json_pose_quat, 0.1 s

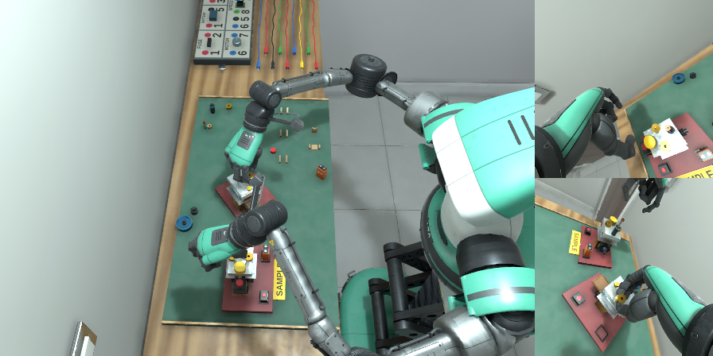R 555 -183 146, 0 -1 -100, 52 85 -1, 11, tips 13 33 124, 24 59 125, 6 58 125, -10 40 59, -21 40 54. L 606 80 213, 0 0 -100, -100 0 0, 38, tips 15 -10 114, 15 -83 115, 6 -43 74, -10 -41 66, -22 -39 60. Base. Camera 488 522 1157, 2 -57 -82, -100 -2 0
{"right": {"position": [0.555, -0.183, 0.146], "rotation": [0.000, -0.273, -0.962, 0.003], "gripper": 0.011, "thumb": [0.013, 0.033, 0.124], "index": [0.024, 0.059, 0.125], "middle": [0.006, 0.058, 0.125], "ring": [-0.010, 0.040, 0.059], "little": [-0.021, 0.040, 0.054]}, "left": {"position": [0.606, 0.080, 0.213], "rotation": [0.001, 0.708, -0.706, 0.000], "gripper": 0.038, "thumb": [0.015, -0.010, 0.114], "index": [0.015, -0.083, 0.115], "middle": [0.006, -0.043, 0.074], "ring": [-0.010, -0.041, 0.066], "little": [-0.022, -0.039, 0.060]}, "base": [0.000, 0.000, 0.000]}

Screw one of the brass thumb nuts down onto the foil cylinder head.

{"right": {"position": [0.554, -0.182, 0.147], "rotation": [0.001, -0.501, -0.865, 0.003], "gripper": 0.000, "thumb": [0.018, 0.052, 0.117], "index": [0.022, 0.049, 0.122], "middle": [0.006, 0.049, 0.120], "ring": [-0.010, 0.041, 0.057], "little": [-0.021, 0.040, 0.052]}, "left": {"index": [0.015, -0.082, 0.115], "middle": [0.006, -0.044, 0.074], "little": [-0.021, -0.039, 0.060]}}
